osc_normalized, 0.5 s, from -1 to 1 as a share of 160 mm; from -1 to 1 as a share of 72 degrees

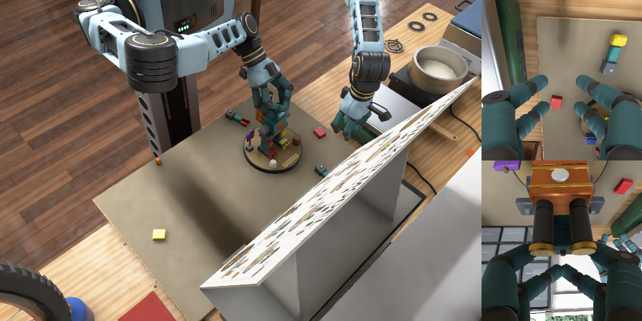R 421 28 1061, 67 5 -74, -5 100 3, 25, tips 18 -19 130, 19 22 131, -19 5 126, -19 -5 125. L 553 171 986, 0 0 -100, 3 -100 0, 31, tips 19 24 131, 19 -24 131, -19 -23 131, -19 23 131. Base. Camera 853 -526 1796, -42 40 -81, 67 74 2

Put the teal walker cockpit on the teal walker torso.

[-0.004, -0.001, -0.084, 0.000, 0.000, 0.000, 0.82, 0.000, 0.000, 0.000, -0.003, 0.003, 0.006, 0.000, 0.000, 0.000, 0.000, 0.000, 0.000, -0.003, -0.002, 0.002, 0.000, 0.000, 0.000, 0.44, 0.000, 0.000, 0.000, 0.000, 0.000, 0.000, 0.000, 0.000, 0.000, 0.000, 0.000, 0.000, 0.000, 0.000, 0.000]
